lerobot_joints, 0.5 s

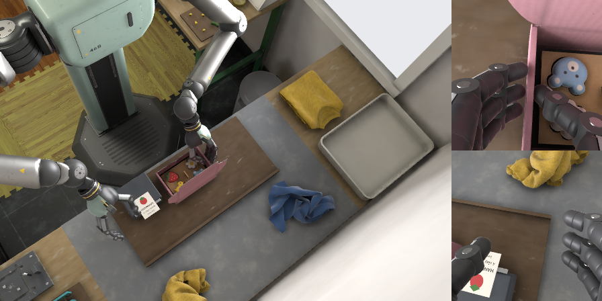R joints 107 68 -138 130 -15 -39 -162, 559 -248 212, 69 19 -70, 26 -96 0, 70, tips 0 -44 145, 23 43 147, 0 43 146, -23 43 147. L joints 19 39 -69 116 17 -74 148, 494 113 52, 59 0 -81, 1 -100 0, 6, tips 0 15 145, 23 -8 147, 0 -9 147, -23 -10 146. Torso joints 816. Base. Camera 837 -249 1484, -21 29 -93, 60 79 11
{"right_j1.pos": 107.1, "right_j2.pos": 67.9, "right_j3.pos": -138.0, "right_j4.pos": 130.0, "right_j5.pos": -14.6, "right_j6.pos": -39.3, "right_j7.pos": -162.1, "right_grip.pos": 55, "right_thumb_x.pos": 0.0, "right_thumb_y.pos": -44.5, "right_thumb_z.pos": 144.7, "right_index_x.pos": 23.0, "right_index_y.pos": 42.6, "right_index_z.pos": 146.8, "right_middle_x.pos": 0.0, "right_middle_y.pos": 42.7, "right_middle_z.pos": 146.3, "right_ring_x.pos": -23.0, "right_ring_y.pos": 43.0, "right_ring_z.pos": 147.0, "left_j1.pos": 19.1, "left_j2.pos": 38.6, "left_j3.pos": -69.2, "left_j4.pos": 116.2, "left_j5.pos": 17.3, "left_j6.pos": -73.8, "left_j7.pos": 147.6, "left_grip.pos": 5, "left_thumb_x.pos": 0.0, "left_thumb_y.pos": 14.9, "left_thumb_z.pos": 145.2, "left_index_x.pos": 23.0, "left_index_y.pos": -7.9, "left_index_z.pos": 146.8, "left_middle_x.pos": 0.0, "left_middle_y.pos": -8.8, "left_middle_z.pos": 146.5, "left_ring_x.pos": -23.0, "left_ring_y.pos": -9.7, "left_ring_z.pos": 146.4, "t1.pos": 815.9, "forward.pos": 0.0, "left.pos": 0.0, "turn_left.pos": 0.0}

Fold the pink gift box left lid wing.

{"right_j1.pos": 107.2, "right_j2.pos": 67.8, "right_j3.pos": -138.0, "right_j4.pos": 129.9, "right_j5.pos": -14.8, "right_j6.pos": -39.2, "right_j7.pos": -162.0, "right_grip.pos": 56, "right_thumb_x.pos": 0.0, "right_thumb_y.pos": -44.8, "right_thumb_z.pos": 144.7, "right_index_x.pos": 23.0, "right_index_y.pos": 42.9, "right_index_z.pos": 146.8, "right_middle_x.pos": 0.0, "right_middle_y.pos": 43.1, "right_middle_z.pos": 146.3, "right_ring_x.pos": -23.0, "right_ring_y.pos": 43.3, "right_ring_z.pos": 147.0, "left_j1.pos": 14.9, "left_j2.pos": 40.4, "left_j3.pos": -63.9, "left_j4.pos": 117.2, "left_j5.pos": 14.8, "left_j6.pos": -71.8, "left_j7.pos": 146.7, "left_grip.pos": 0, "left_thumb_x.pos": 0.0, "left_thumb_y.pos": 8.4, "left_thumb_z.pos": 142.4, "left_index_x.pos": 23.0, "left_index_y.pos": -2.9, "left_index_z.pos": 145.5, "left_middle_x.pos": 0.0, "left_middle_y.pos": -4.6, "left_middle_z.pos": 145.3, "left_ring_x.pos": -23.0, "left_ring_y.pos": -6.0, "left_ring_z.pos": 145.0, "t1.pos": 815.8, "forward.pos": 0.0, "left.pos": 0.0, "turn_left.pos": 0.0}
